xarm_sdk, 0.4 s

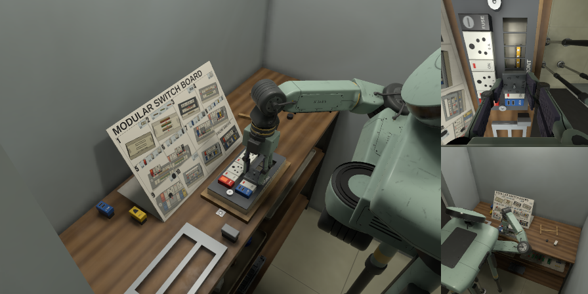R 502 -73 883, 0 9 -100, -100 -1 0, 44. Base. Camera 235 497 1566, 41 -60 -69, -82 -57 1
arm.set_servo_cartesian([501.6, -73.3, 883.0, 179.8, 5.2, -89.5])
arm.set_gripper_position(309)
base.move(0.0, 0.0, 0.0)

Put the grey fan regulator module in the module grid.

arm.set_servo_cartesian([501.5, -73.3, 877.0, 179.8, 5.2, -89.5])
arm.set_gripper_position(232)
base.move(0.1, 0.0, 0.0)
